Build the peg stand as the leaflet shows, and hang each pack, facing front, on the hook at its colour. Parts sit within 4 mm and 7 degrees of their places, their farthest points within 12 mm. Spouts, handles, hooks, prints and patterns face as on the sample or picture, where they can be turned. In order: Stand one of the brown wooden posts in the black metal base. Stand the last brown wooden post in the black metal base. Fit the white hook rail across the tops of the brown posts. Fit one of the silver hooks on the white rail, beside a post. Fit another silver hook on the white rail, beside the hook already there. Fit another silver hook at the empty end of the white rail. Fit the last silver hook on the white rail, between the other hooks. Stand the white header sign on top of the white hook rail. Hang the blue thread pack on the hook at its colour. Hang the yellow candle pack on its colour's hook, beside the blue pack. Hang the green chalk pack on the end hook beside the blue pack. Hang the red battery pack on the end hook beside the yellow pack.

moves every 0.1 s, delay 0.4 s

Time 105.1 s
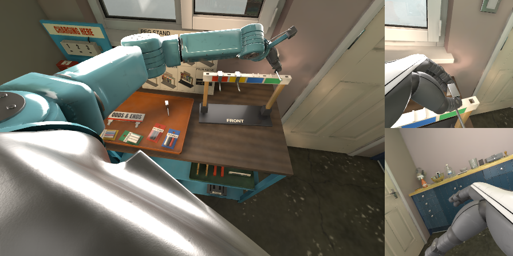C556 R626625192545534583589475462096t515488623i521606624m504606625e528580137 L580582378573568494495497400025t515474625i521435626m503434625e472552342 E538555

hold
hold
L499501500
L498504500
L498506500501501499500
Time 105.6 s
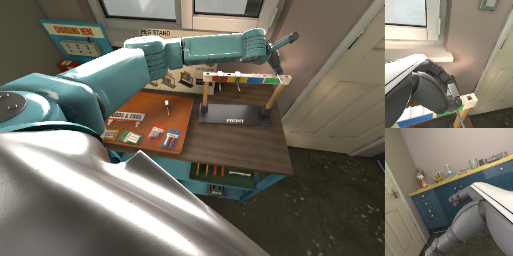C556 R626625192545534583589475462096t515488623i521606624m504606625e528580137 L581583377573568495495498400025t515474625i521435626m503434625e473553341 E538555

L499506500
L500505500
L500505499
L500506499
L500506500
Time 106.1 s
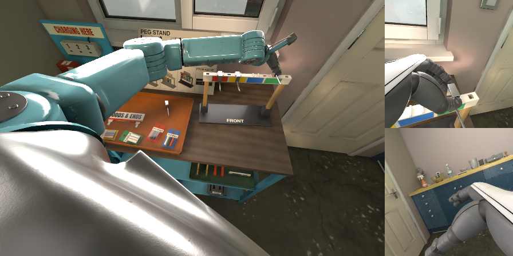C556 R626625192545534583589475462096t515488623i521606624m504606625e528580137 L581585377573568495495498400025t515474625i521435626m503434625e472554341 E538555

L500506500
L500506500
L500506500
L500506500t501483496m501504499
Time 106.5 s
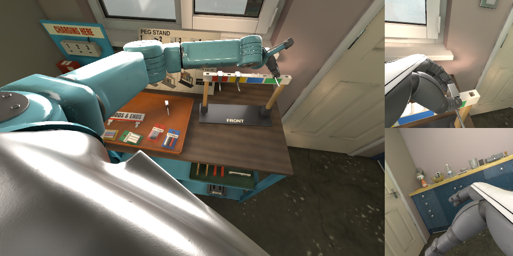C556 R626625192545534583589475462096t515488623i521606624m504606625e528580137 L581587377574567495495498400025t515474625i521435626m503434625e472556341 E538555

L500506500
L500506500
L500506500
L500506500
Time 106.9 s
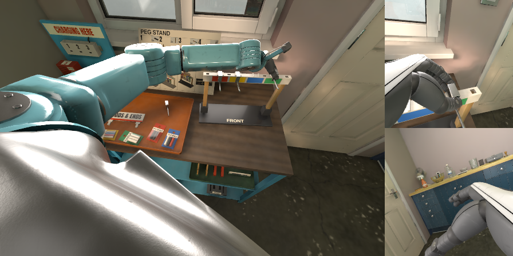C556 R626625192545534583589475462096t515488623i521606624m504606625e528580137 L581589377574567495494499400025t515474625i521435626m503434625e472557341 E538555

L500505500
L500505500
hold
hold
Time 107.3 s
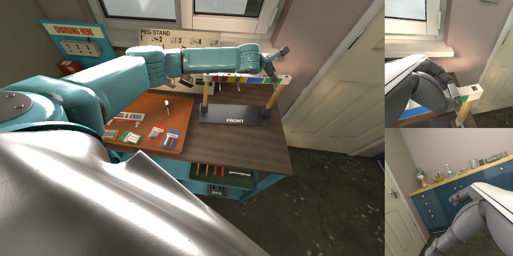C556 R626625192545534583589475462096t515488623i521606624m504606625e528580137 L581592377574567495495499400025t515474625i521435626m504434625e472558340 E538555

Lt501485497i500511497
Lt501494499i500505499m500502500
Lt500501500i500499500m500499500
hold
Lt500501500i499498500m500498500
